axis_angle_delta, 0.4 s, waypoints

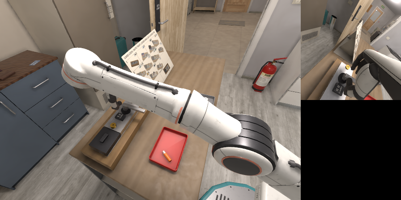R 804 -54 142, 0 0 -100, 10 -100 0, 18, tips 24 38 155, 24 95 156, 9 61 106, -14 57 94, -30 55 85. Base. Camera 444 241 581, 41 -58 -70, -85 -53 -7

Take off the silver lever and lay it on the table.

position: 0.1 0.1 -3.7; gripper: 1.8; thumb: 0.0 0.0 0.0; index: 0.0 0.0 0.0; middle: 0.0 0.0 0.0; ring: 0.0 0.0 -0.1; little: 0.0 0.0 0.0
base: 0.0 0.0 0.0
